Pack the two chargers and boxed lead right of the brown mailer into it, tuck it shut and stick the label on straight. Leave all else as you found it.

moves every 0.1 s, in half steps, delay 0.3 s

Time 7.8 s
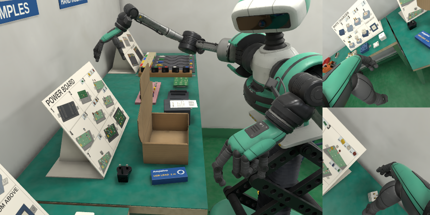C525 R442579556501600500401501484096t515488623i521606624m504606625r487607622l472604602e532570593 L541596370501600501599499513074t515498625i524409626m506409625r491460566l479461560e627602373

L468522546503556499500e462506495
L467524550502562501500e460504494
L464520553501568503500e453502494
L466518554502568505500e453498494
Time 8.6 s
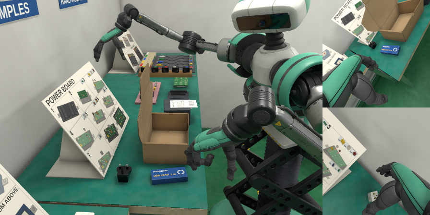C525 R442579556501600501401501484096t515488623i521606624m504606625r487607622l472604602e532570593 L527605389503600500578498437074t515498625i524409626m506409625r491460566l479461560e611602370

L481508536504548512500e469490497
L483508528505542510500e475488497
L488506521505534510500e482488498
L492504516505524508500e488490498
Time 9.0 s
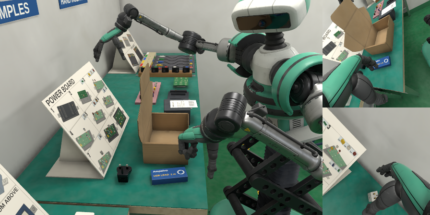C525 R442579556501600501401501484096t515488623i521606624m504606625r487607622l472604602e532570593 L521608400496600503541504409074t515498625i524409626m506409625r491460566l479461560e602600369

L494502511504516506500e492494499
L496500505501510503500e494496500
hold
hold
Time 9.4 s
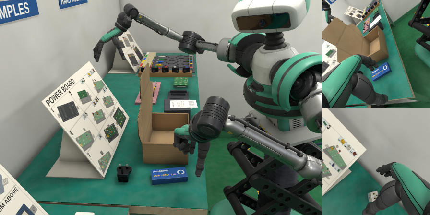C525 R442579556501600500401501484096t515488623i521606624m504606625r487607622l472604602e532570593 L518609405490599508515509402074t515498625i524409626m506409625r491460566l479461560e598597368

hold
L487508519
L471520540
L454530562502498501500
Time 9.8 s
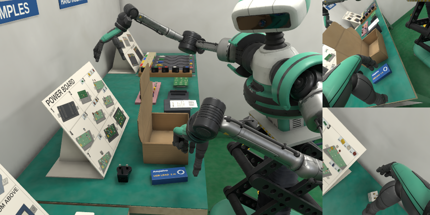C525 R442579556501600500401501484096t515488623i521606624m504606625r487607622l472604602e532570593 L517609406489599509511510401074t515498625i524409626m506409625r491460566l479461560e597597368

L446538574
L445542576
L450544567
L471548540
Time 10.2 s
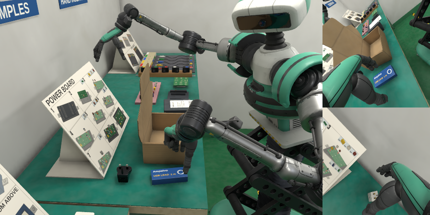C525 R442579556501600500401501484096t515488623i521606624m504606625r487607622l472604602e532570593 L510614416489599509511511401074t515498625i524409626m506409625r491460566l479461560e590601371

L491546514
L500528500
hold
L501500498499500502500
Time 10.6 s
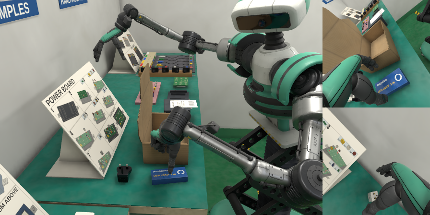C525 R441579556501600500401501484096t515488623i521606624m504606625r487607622l472604602e532570593 L502624428489599509511510401074t515498625i524409626m506409625r491460566l479461560e581608378

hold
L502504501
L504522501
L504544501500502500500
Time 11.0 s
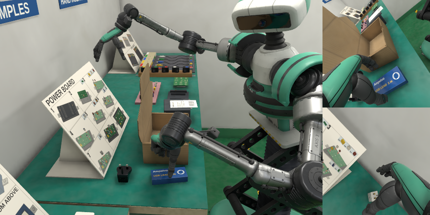C525 R442579556501600500401501484096t515488623i521606624m504606625r487607622l472604602e532570593 L502627428488599509511511401074t515498625i524409626m506409625r491460566l479461560e582609378

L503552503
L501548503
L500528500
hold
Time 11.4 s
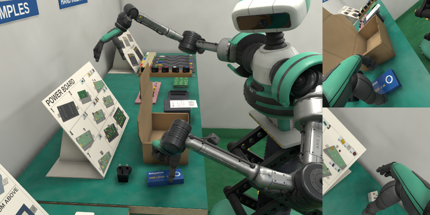C525 R442579556501600500401501484096t515488623i521606624m504606625r487607622l472604602e532570593 L502633428488599509511511401074t515498625i524409626m506409625r491460566l479461560e583610378

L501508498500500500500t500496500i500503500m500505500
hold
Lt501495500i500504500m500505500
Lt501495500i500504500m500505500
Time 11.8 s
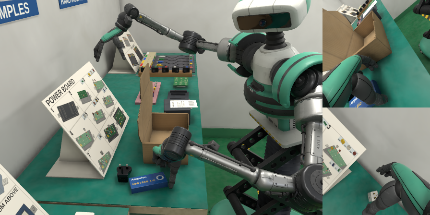C525 R442579557500600500401501484096t515488623i521606624m504606625r487607622l472604602e532570593 L502637428488599509511510401074t514498624i524409626m506409625r491460566l479461560e585612379

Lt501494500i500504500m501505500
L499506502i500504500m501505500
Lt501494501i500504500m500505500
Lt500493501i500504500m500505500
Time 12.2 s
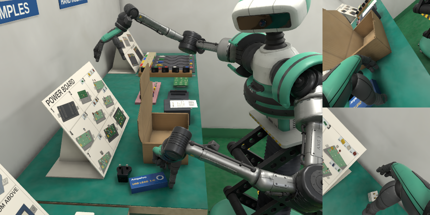C525 R442579556501600500401501484096t515488623i521606624m504606625r487607622l472604602e532570593 L502637428488599508511509401066t514496624i524414626m506416625r491460566l479461560e585612378

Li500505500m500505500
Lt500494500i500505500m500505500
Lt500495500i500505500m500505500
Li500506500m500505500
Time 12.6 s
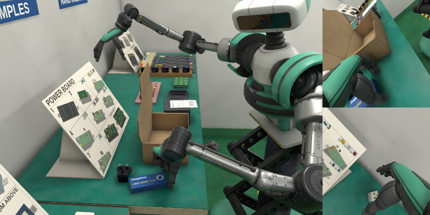C525 R442579556501600500401501484096t515488623i521606624m504606625r487607622l472604602e532570593 L502637428488599508511509401060t515496624i524419626m506422625r491460566l479461560e585612378

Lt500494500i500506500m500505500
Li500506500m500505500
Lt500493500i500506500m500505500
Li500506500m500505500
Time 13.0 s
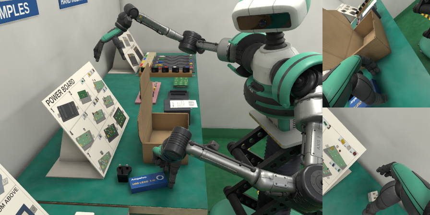C525 R442579556501600500401501484096t515488623i521606624m504606625r487607622l472604602e532570593 L502637428488599508511509401055t515496624i524425626m506427625r491460566l479461560e585612378

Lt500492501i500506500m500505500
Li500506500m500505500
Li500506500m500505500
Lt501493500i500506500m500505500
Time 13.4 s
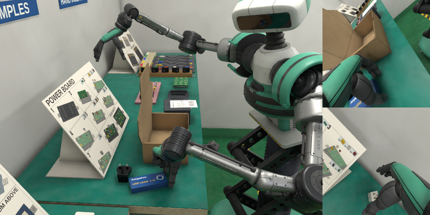C525 R442579556501600500401501484096t515488623i521606624m504606625r487607622l472604602e532570593 L502637428488599508511509401047t514495624i524433626m506434625r491460566l479461560e585612378

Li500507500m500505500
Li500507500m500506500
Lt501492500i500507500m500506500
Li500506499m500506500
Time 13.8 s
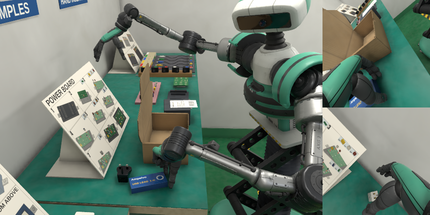C525 R442579556501600500401501484096t515488623i521606624m504606625r487607622l472604602e532570593 L502637428488599508511509401039t514495624i524441626m506441626r491460566l479461560e585612378

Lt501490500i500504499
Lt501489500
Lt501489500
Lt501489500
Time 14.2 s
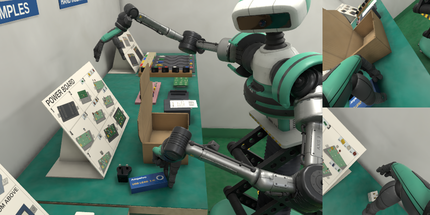C525 R442579556501600500401501484096t515488623i521606624m504606625r487607622l472604602e532570593 L502637428488599508511509401030t514494624i524449626m506448626r491460566l479461560e585612378

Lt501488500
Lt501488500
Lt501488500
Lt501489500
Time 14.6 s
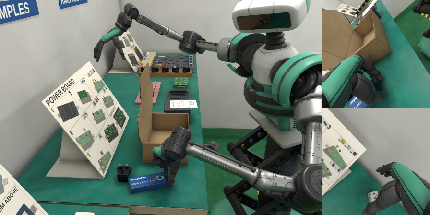C525 R442579556501600500401501484096t515488623i521606624m504606625r487607622l472604602e532570593 L502637428488599508511509401024t514488624i524450625m506449626r491460566l479461560e585612378

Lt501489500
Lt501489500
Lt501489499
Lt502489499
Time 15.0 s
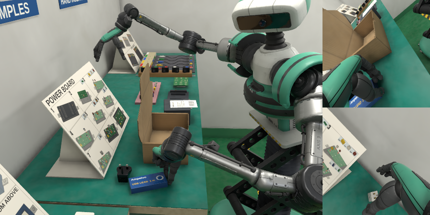C525 R442579556501600500401501484096t515488623i521606624m504606625r487607622l472604602e532570593 L502637428488599508511509401015t514479625i524450625m506449626r491460566l479461560e585612378

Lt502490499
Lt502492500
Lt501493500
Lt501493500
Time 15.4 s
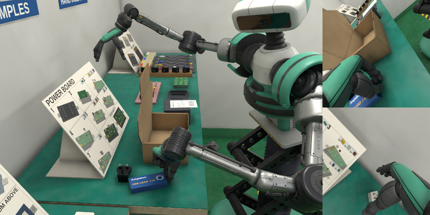C525 R442579556501600500401501484096t515488623i521606624m504606625r487607622l472604602e532570593 L502637428488599508511510401005t514469625i524450625m506449626r491460566l479461560e585612378

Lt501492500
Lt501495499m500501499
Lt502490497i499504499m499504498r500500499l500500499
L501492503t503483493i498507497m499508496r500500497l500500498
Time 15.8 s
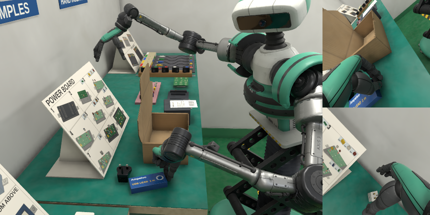C525 R442579556501600500401501484096t515488623i521606624m504606625r487607622l472604602e532570593 L502637428488599509511510401000t514464625i524450625m506449626r491460566l479461560e585612378

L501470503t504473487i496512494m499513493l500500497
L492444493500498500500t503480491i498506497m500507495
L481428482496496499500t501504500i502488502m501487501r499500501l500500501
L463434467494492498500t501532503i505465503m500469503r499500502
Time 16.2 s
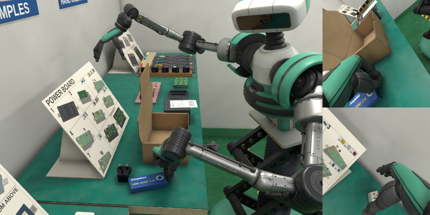C525 R442579556501600500401501484096t515488623i521606624m504606625r487607622l472604602e532570593 L502636428488599509511510401000t515458624i524451625m506451625r491460564l479461558e585612378

L442456449492486499500t500541502i502464501m501461501
L434480442490484498500t499536500i500472499m500471500r500500502l500500501
L437496445490486498500t500518498i497486497m501485498
L455512460492490499500m500495499
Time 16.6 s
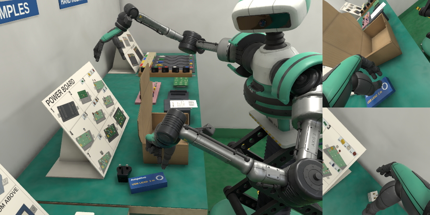C525 R442579556500600500401501484096t515488623i521606624m504606625r487607622l472604602e532570593 L496623423489599506515507401026t515472625i527429628m506431627r490460565l479461559e579607378

L479528482
L498530495
hold
L500502500
